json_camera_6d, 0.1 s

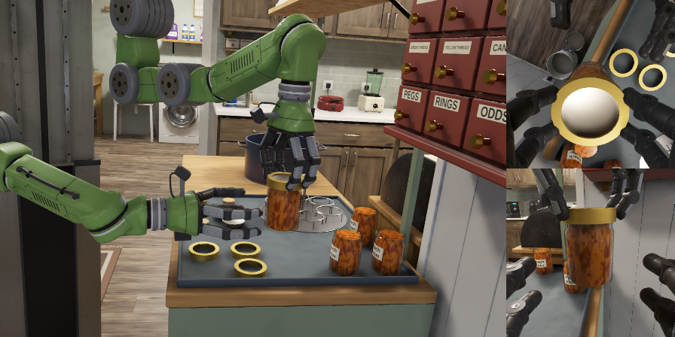R -14 81 816, 96 -1 28, 27 27 -92, 98, tips 18 -58 147, 18 57 147, -18 57 147, -18 -58 147. L 63 17 821, -7 96 27, -54 -27 80, 55, tips 19 35 146, 18 -36 146, -18 -35 146, -18 35 146. Base. Camera 485, 7 -96 -27
{"right": {"position": [-0.014, 0.081, 0.816], "rotation": [0.067, -0.963, -0.263, 0.269, 0.271, -0.924], "gripper": 0.098, "thumb": [0.018, -0.058, 0.147], "index": [0.018, 0.057, 0.147], "middle": [-0.018, 0.057, 0.147], "ring": [-0.018, -0.058, 0.147]}, "left": {"position": [0.063, 0.017, 0.821], "rotation": [-0.840, 0.086, -0.537, -0.538, -0.265, 0.800], "gripper": 0.055, "thumb": [0.019, 0.035, 0.146], "index": [0.018, -0.036, 0.146], "middle": [-0.018, -0.035, 0.146], "ring": [-0.018, 0.035, 0.146]}, "base": [0.000, 0.000, 0.000]}

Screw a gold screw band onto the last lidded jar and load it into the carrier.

{"right": {"position": [-0.003, 0.081, 0.818], "rotation": [0.066, -0.963, -0.262, 0.269, 0.271, -0.924], "gripper": 0.088, "thumb": [0.018, -0.051, 0.147], "index": [0.018, 0.053, 0.147], "middle": [-0.018, 0.052, 0.147], "ring": [-0.018, -0.054, 0.147]}, "left": {"position": [0.063, 0.016, 0.821], "rotation": [-0.840, 0.086, -0.537, -0.538, -0.265, 0.800], "gripper": 0.040, "thumb": [0.018, 0.008, 0.138], "index": [0.022, 0.002, 0.133], "middle": [-0.014, 0.003, 0.133], "ring": [-0.014, -0.002, 0.134]}, "base": [0.000, 0.000, 0.000]}
